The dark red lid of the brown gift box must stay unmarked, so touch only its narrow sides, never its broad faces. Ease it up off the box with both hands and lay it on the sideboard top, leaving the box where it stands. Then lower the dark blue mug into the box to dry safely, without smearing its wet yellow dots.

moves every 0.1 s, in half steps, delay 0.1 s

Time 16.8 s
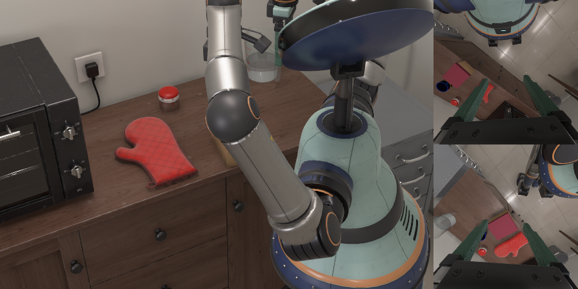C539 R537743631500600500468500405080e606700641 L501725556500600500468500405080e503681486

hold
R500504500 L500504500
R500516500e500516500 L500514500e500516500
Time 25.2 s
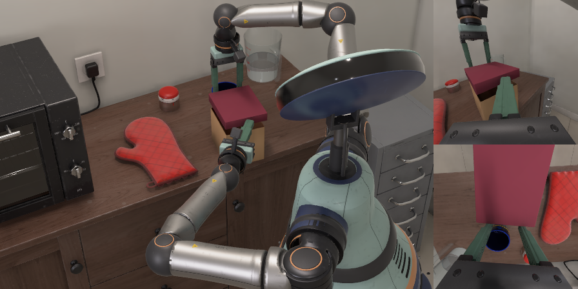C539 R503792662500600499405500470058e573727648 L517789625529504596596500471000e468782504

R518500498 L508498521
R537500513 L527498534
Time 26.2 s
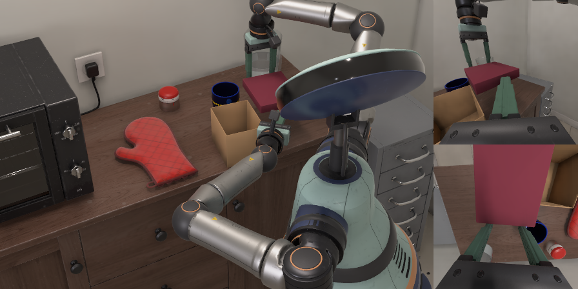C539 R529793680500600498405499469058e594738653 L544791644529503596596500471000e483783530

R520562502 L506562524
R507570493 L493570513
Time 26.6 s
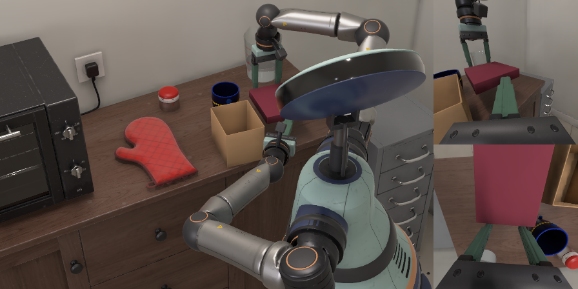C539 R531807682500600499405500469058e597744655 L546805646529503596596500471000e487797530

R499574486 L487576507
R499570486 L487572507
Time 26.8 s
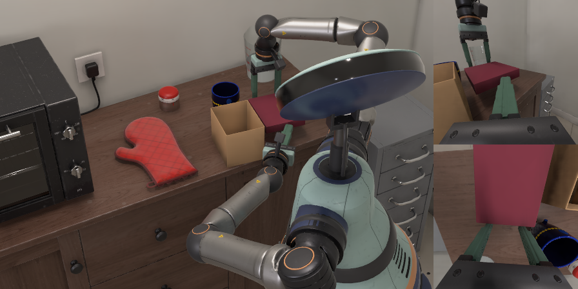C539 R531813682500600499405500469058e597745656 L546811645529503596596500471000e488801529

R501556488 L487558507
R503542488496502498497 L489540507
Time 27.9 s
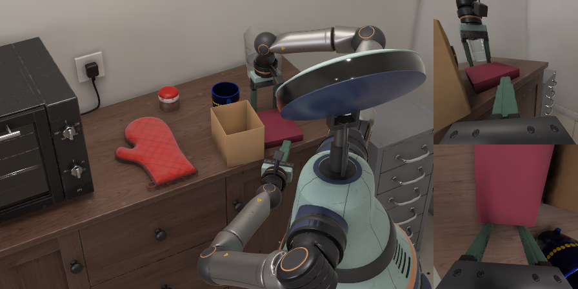C539 R530825682501600498405500470055e595752659 L545823645528503596596501472000e492815524

R490474527 L509476469
R495462516 L506460481
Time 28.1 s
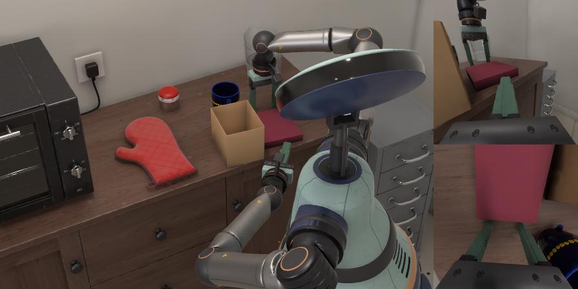C539 R529824685501600497405500470055e593752660 L545821641528503596596500472000e490813523

R499450506 L502448496500502500510
R500432500 L502430500500502500507
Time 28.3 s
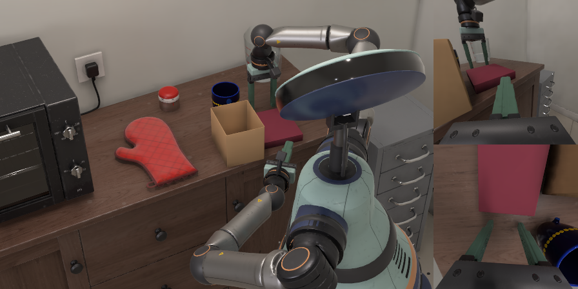C539 R529819686501600496405500470055e593750659 L546816640528503596596500472000e487808524

R500418500502502500489 L500414500500500500521
R496410498502504502500 L500402498
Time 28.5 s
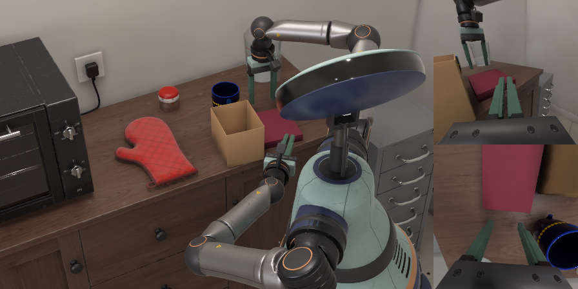C539 R529811686501600497405500470055e593747658 L546808640528503596596500472005e484799526

R486412497502506500481 L497404490500500500534
R457436494502508500500 L487422465
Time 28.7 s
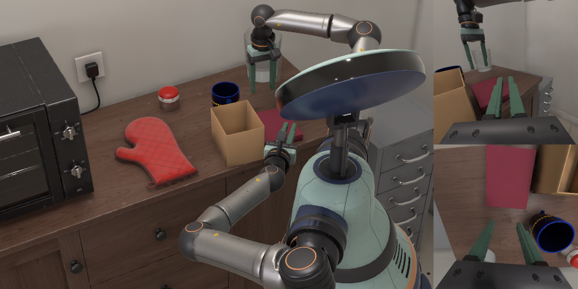C539 R528804686500600498404500471044e593745657 L546800640528503596596500472016e483794527

R427466488502508500490 L473446440500500498531
R408486486502508500500 L463470421
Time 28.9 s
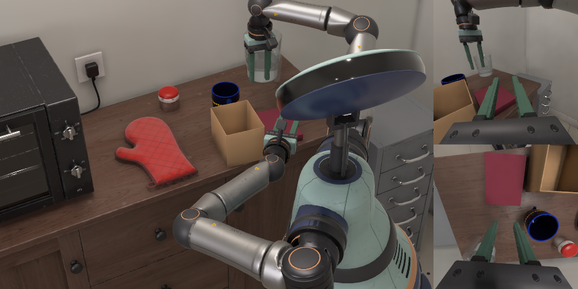C539 R525796686501600498403500474034e588740655 L545792637528504596596501472034e480785526

R408496484502506502494 L462490413500500500528
R419500487502506502500 L460498409
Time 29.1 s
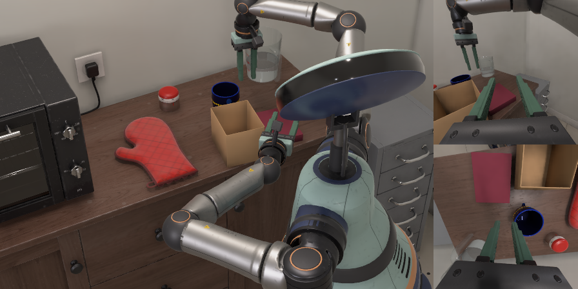C539 R512794684501600499403501478021e574735653 L540788626528504596596500472056e472781514

R437502492 L460502411500500500519
R465502495500502502500 L467502427
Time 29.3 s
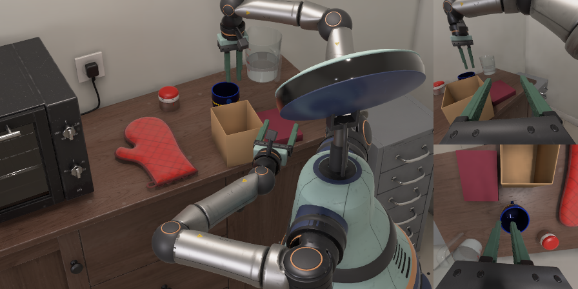C539 R506794683501600500402501479020e570734653 L536787618528504596596500472070e470781509

L477502444
L487502469
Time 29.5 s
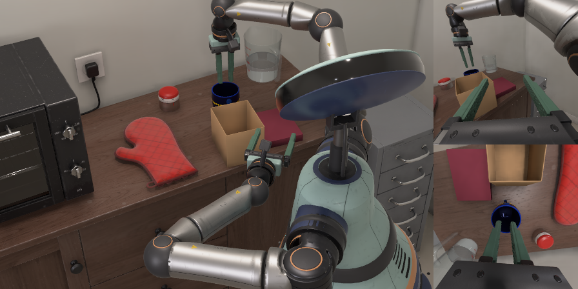C539 R501794682501600500402501480020e566734652 L533788610528504596596499472080e467781500

hold
hold
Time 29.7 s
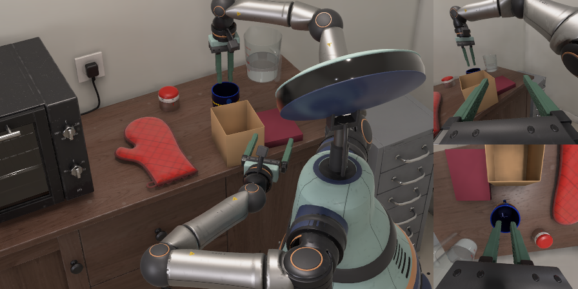C539 R501794682500600500402500480020e566734652 L531788605528504596596500472080e466781495

hold
L500500500
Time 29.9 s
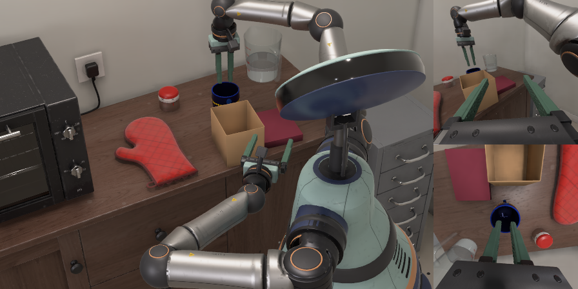C539 R501794682500600500402500480020e566734652 L531788606528504596596500472080e466781495

R500500500
R500514500
R500538500
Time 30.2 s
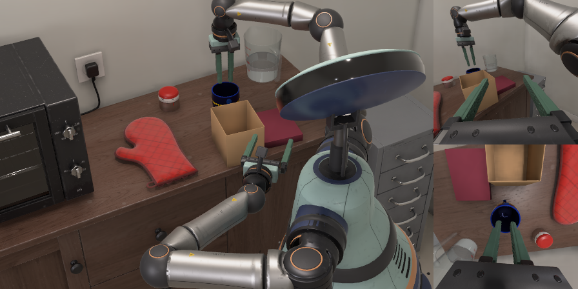C539 R501795682500600500402500480020e566734652 L531788606528504596596500472080e466781495

R500552502
R500548502
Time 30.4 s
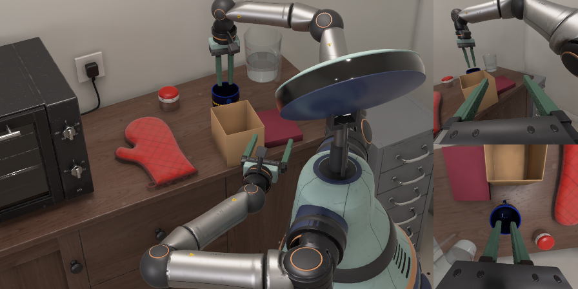C539 R502800682500600500402500480020e567736653 L531788606528504596596500472080e466781495

R500536500500500500540
R500522500500500500540
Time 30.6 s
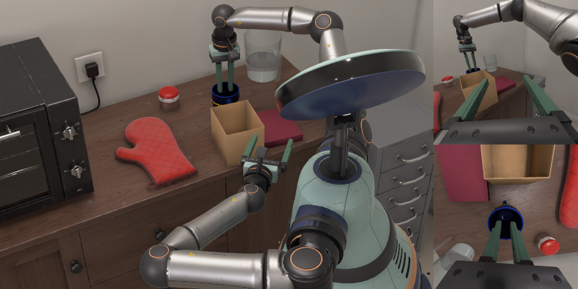C539 R502805682500600500402500480020e567737654 L531788606528504596596500472080e466781495

R500510500500500500540
R500504500500500500540
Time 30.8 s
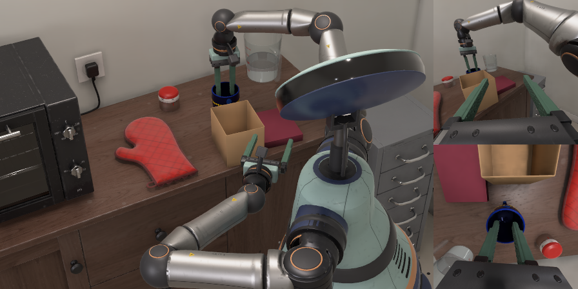C539 R501806682500600500402500480038e567737654 L531788606528504596596500472080e466781495

R500500500500500500538
R500500500
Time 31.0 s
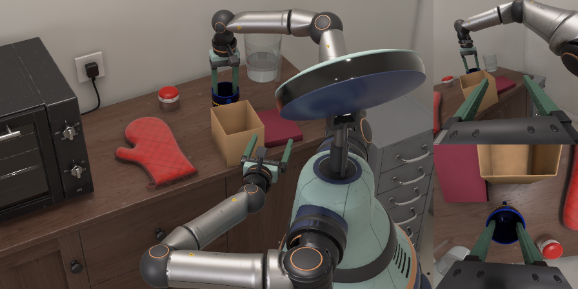C539 R501807682500600500402500480050e567737654 L531788606528504596596500472080e466781495

hold
hold
hold
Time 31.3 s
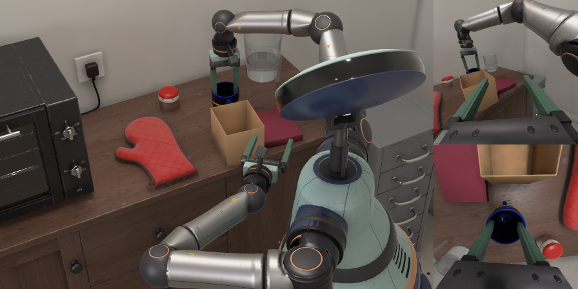C539 R501807682500600500402500480052e567737654 L531788606528504596596500472080e466781495

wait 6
R500490500
R500476498
R500452498
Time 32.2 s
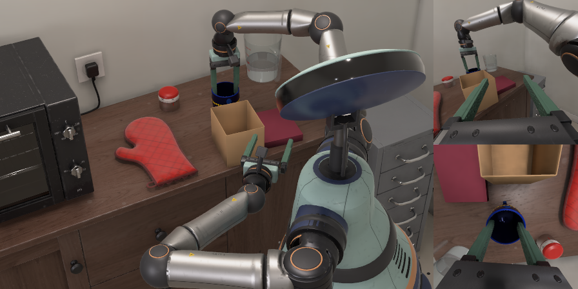C539 R502806682500600500402500480052e567737654 L531788606528504596596500472080e466781495

R500432500
R500416500
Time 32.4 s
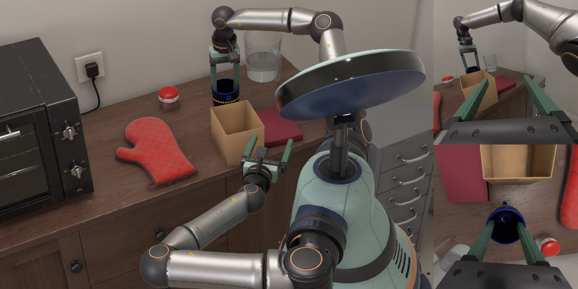C539 R502802682500600500402500480052e567736653 L531788606528504596596500472080e466781495

R500408498
R502404496
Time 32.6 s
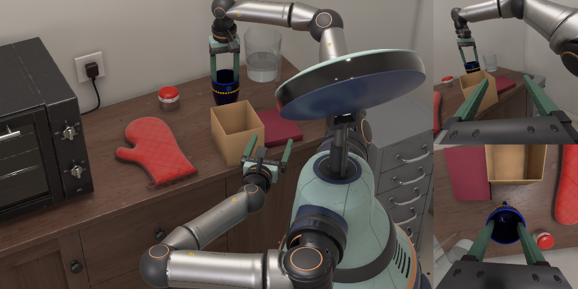C539 R502791682500600500402500480052e565732651 L531788606528504596596500472080e466781495

R503408488
R508432459
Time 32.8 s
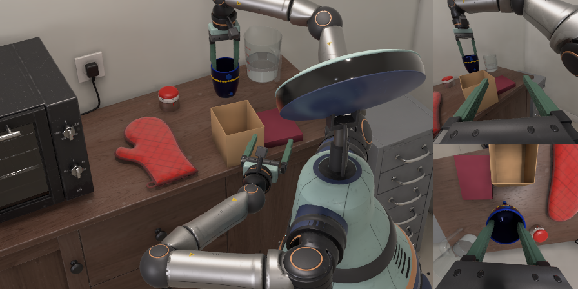C539 R502780681500600500402500480052e564729648 L531788606528504596596500472080e466781495

R514456428
R518478408
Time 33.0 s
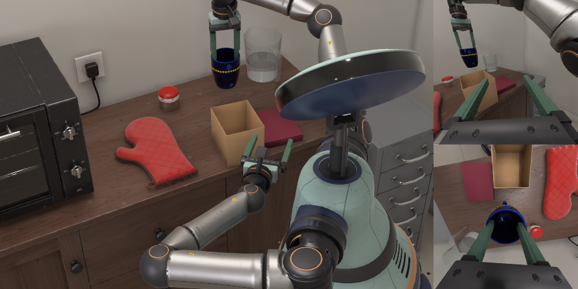C539 R503774676500600500402500480052e568726646 L531788606528504596596500472080e466781495

R519494402
R519502400
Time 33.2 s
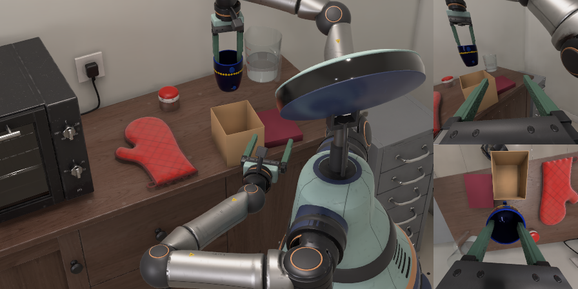C539 R504772668500600500402500480052e571725645 L531788606528504596596500472080e466781495

R521502402e538496495
R517500416e526498498
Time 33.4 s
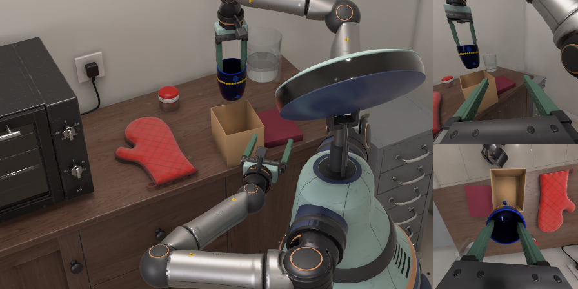C539 R507773655500600501402500480052e578723643 L531788606528504596596500472080e466781495

R512500435
R507500463
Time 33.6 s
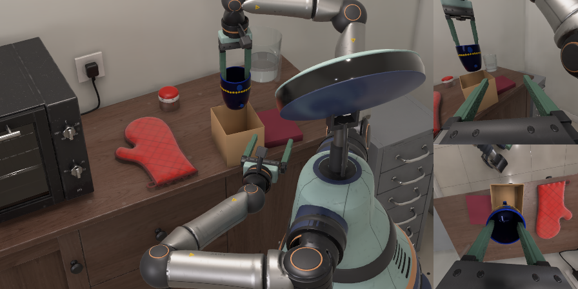C539 R509773646500600500402500480052e580722643 L531788606528504596596500472080e466781495

hold
hold
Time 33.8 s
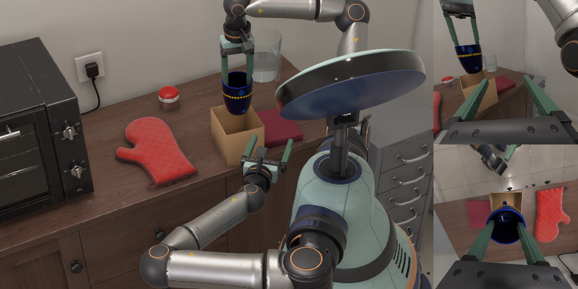C539 R509773643500600500402500480052e580722642 L531788606528504596596500472080e466781495

hold
hold
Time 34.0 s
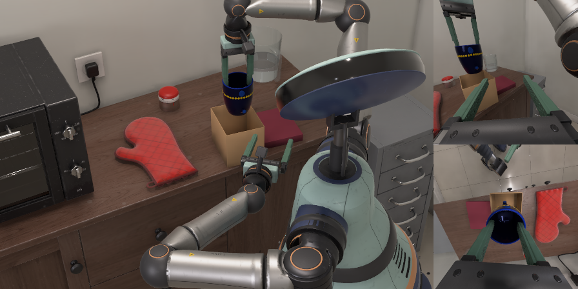C539 R509773643500600500402500480052e580722643 L531788606528504596596500472080e466781495

hold
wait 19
R498518500
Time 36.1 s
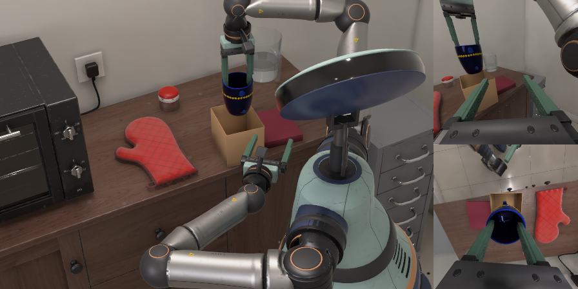C539 R509773643500600500402500480052e580722643 L531788606528504596596500472080e466781495

R496538502
R496554502
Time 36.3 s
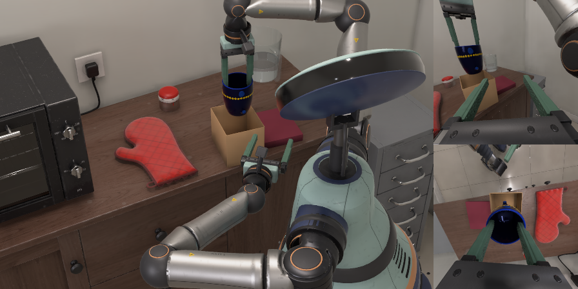C539 R509774643500600500402500480052e580722643 L531788606528504596596500472080e466781495

R498562500
R500566500
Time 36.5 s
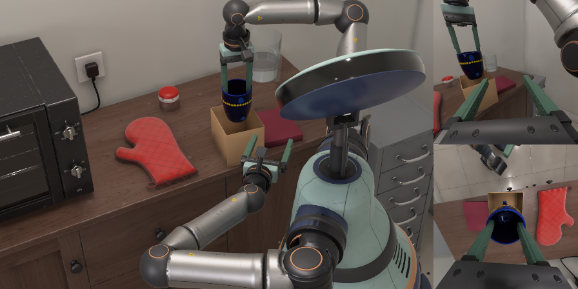C539 R509782643500600500402500480052e580725646 L531788606528504596596500472080e466781495

R500566502
R500566500
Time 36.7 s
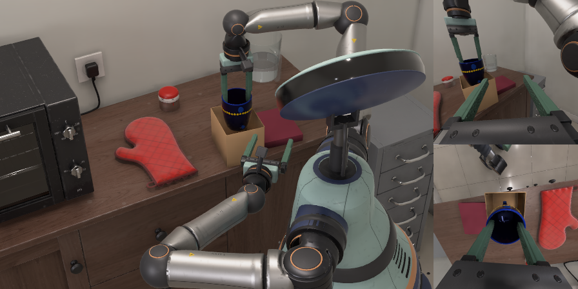C539 R509790644500600500402500480052e580727648 L531788606528504596596500472080e466781495

R500562500
R500552500
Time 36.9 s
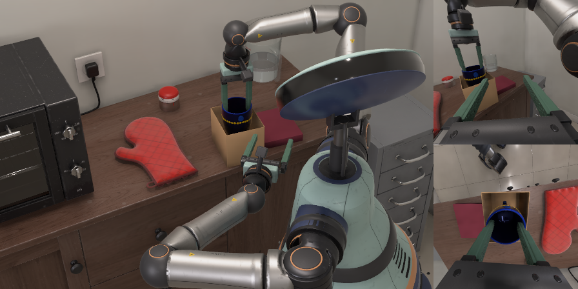C539 R509797643500600500402500480052e579729649 L531788606528504596596500472080e466781495

R500540500
R500526500
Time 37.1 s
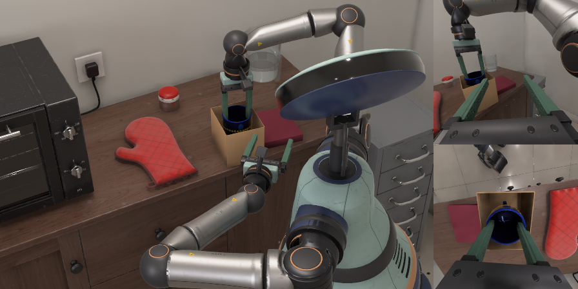C539 R509803644500600500402500480052e579731650 L531788606528504596596500472080e466781495

R500516500
R500508500
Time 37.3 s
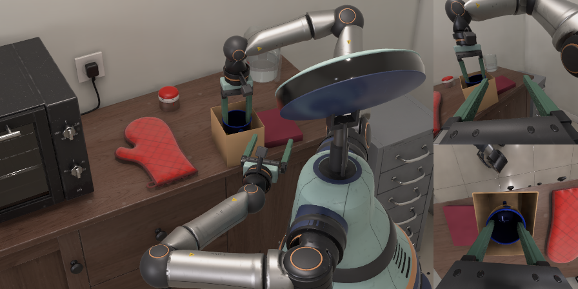C539 R509806644500600500402500480052e578731651 L531788606528504596596500472080e466781495

hold
hold
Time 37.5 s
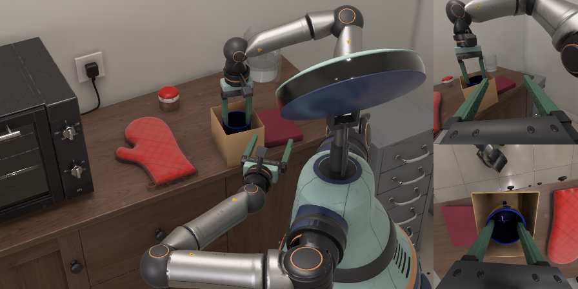C539 R509806644500600500402500480052e578731651 L531788606528504596596500472080e466781495

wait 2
R500504500500500500490
R500504500500500500490
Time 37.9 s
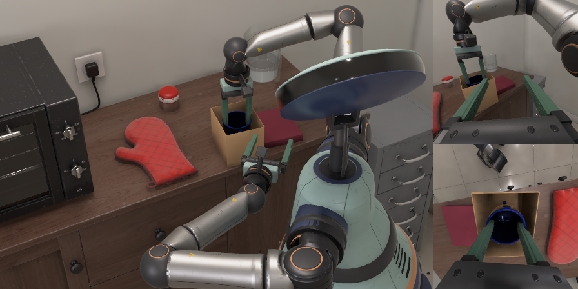C539 R509806643500600500402500480050e578731651 L531788606528504596596500472080e466781495

R500504500500500500490
R500500500500500500486
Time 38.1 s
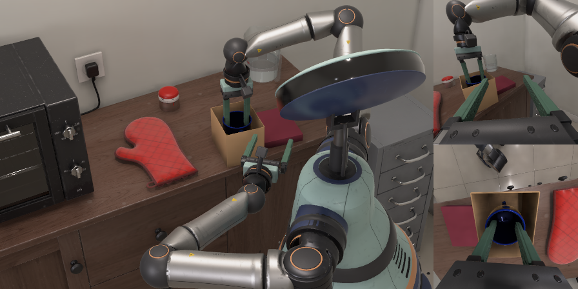C539 R509806644500600500402500480040e578731651 L531788606528504596596500472080e466781495

hold
hold
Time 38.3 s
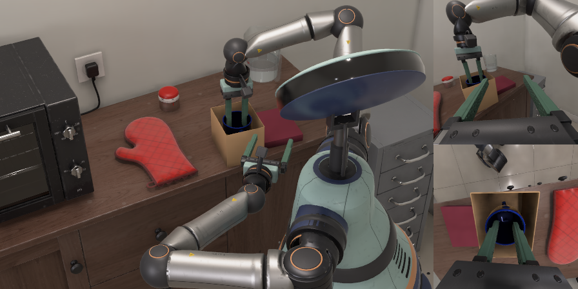C539 R509806644500600500402500480028e578731651 L531788606528504596596500472080e466781495

hold
R500486500
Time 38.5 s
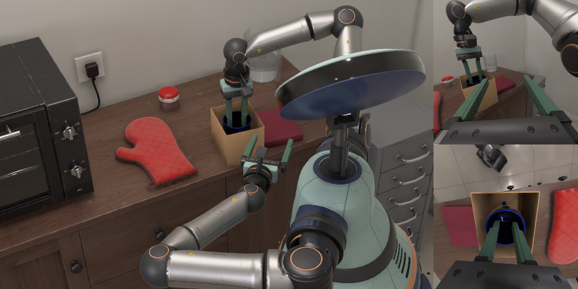C539 R509806644500600500402500480028e578731651 L531788606528504596596500472080e466781495

R500470500
R502452498
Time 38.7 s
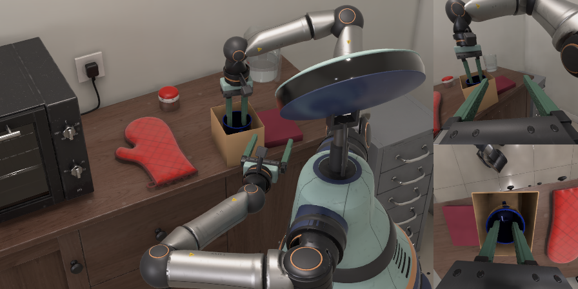C539 R509803644500600500402500480028e579730650 L531788606528504596596500472080e466781495

R504442496
R513430491
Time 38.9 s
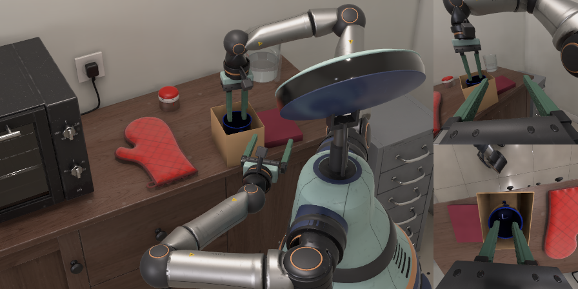C539 R509797643499600500402499480028e580729649 L531788606528504596596500472080e466781495

R524418482500500498532
R536416473
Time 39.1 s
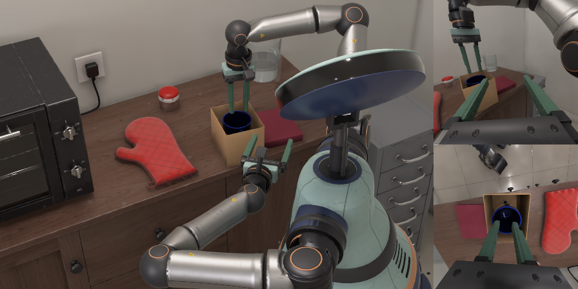C539 R511788641500600500402500480032e583727647 L531788606528504596596500472080e466781495

R541422466500500500540e538480475
R539436468500500500539
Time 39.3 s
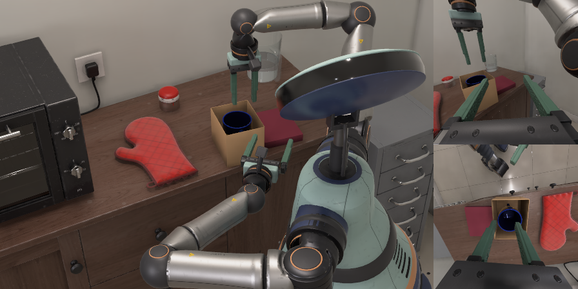C539 R515781639500600500402500480046e585726646 L531788606528504596596500472080e466781495

R534450473
R521472484
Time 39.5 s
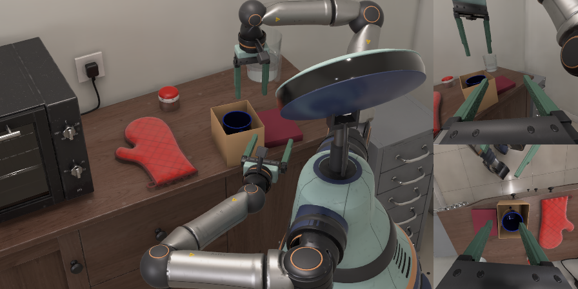C539 R519773635499600500402500480068e590724642 L531788606528504596596500472080e466781495

hold
R502500500
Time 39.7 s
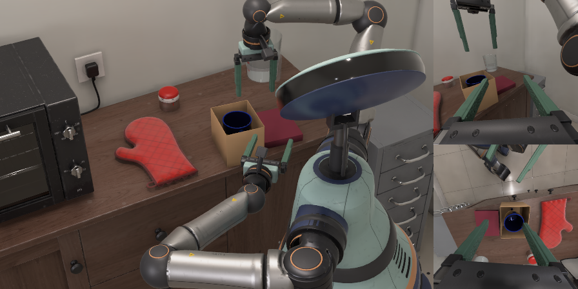C539 R521772634500600500402500480080e591724642 L531788606528504596596500472080e466781495

R500500500
hold
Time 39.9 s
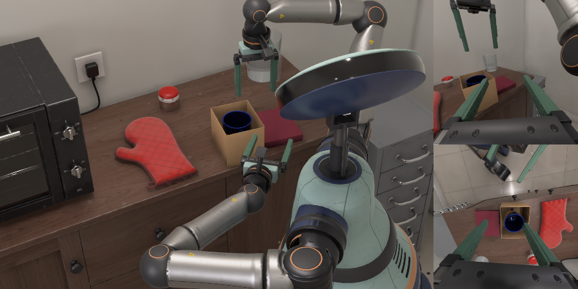C539 R521772634500600500402500480080e591724642 L531788606528504596596500472080e466781495

hold
hold
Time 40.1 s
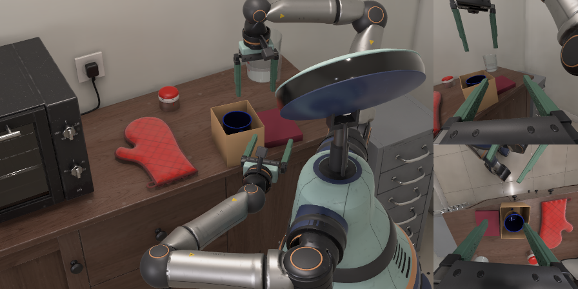C539 R521772634500600500402500480080e591723642 L531788606528504596596500472080e466781495

hold
hold
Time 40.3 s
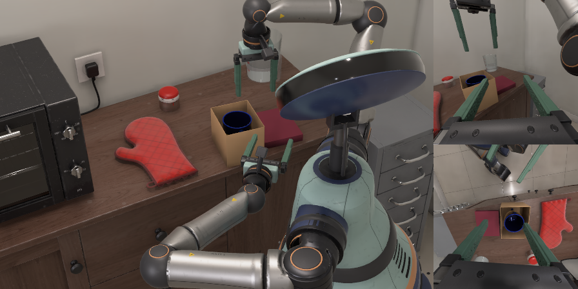C539 R521772634500600500402500480080e591723642 L531788606528504596596500472080e466781495

hold
